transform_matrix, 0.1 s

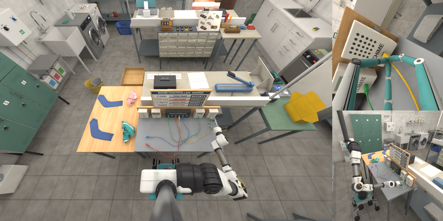R 550 -509 907, 91 -1 -42, -42 1 -91, 1, tips 0 -1 196, 8 5 199, -8 7 199. Base. Head 0 60. Camera 33 -10 2019, 50 0 -87, 0 -100 0
matrix: -0.009 -0.417 0.909 0.550 -1.000 0.006 -0.007 -0.509 -0.003 -0.909 -0.417 0.907; gripper: 0.001; thumb: 0.000 -0.001 0.196; index: 0.008 0.005 0.199; middle: -0.008 0.007 0.199
base: 0.000 0.000 0.000
head: -0.002 1.052

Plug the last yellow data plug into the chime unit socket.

matrix: -0.007 -0.411 0.912 0.565 -1.000 0.006 -0.005 -0.509 -0.003 -0.912 -0.411 0.911; gripper: 0.000; thumb: 0.000 -0.002 0.197; index: -0.001 0.000 0.196; middle: 0.001 -0.001 0.196
